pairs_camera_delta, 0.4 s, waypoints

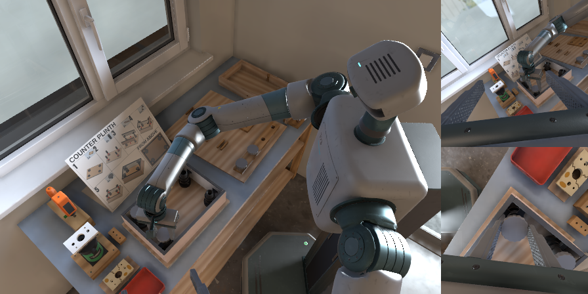R -205 315 1118, 0 62 78, -98 -14 11, 54. L -119 281 618, -41 -39 83, 91 -14 38, 128. Base. Camera 1205, 0 -62 -78

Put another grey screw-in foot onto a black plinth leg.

R: position x=+1 y=+1 z=+1 rotation rx=-0.2 ry=+39.2 rz=+49.4 grip=-10 | L: position x=+0 y=+0 z=+0 rotation rx=-0.1 ry=-0.1 rz=+0.1 | base forward=+0 left=+0 turn_left=+0.0
